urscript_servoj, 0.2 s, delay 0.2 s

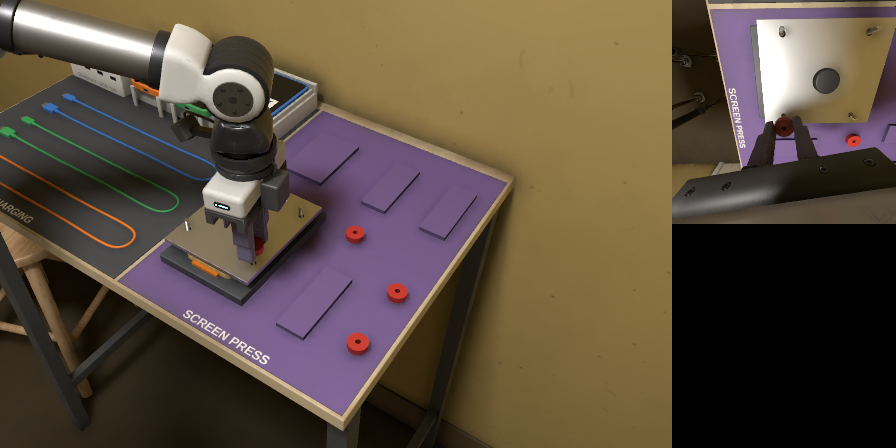R joints -58 111 95 123 74 75 -160, 645 -26 923, 0 0 -100, 99 15 1, 24. Torso joints 622. Base. Camera 217 -361 1471, 64 33 -69, 48 -87 3
servoj([-1.0082, 1.9454, 1.6523, 2.1396, 1.2968, 1.3087, -2.7967])
rq_move(198)
set_torso([0.622])
set_base([0.000, 0.000, 0.0000])

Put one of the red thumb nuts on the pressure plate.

servoj([-1.0085, 1.9350, 1.6761, 2.1460, 1.3193, 1.2927, -2.8085])
rq_move(221)
set_base([0.000, 0.000, 0.0002])
